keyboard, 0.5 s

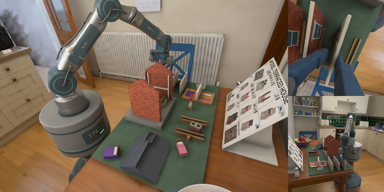R 98 514 957, 0 100 -1, -90 1 44, 24. Base. Camera 1341, -5 57 82, 100 9 0

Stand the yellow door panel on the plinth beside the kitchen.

> f1 x21
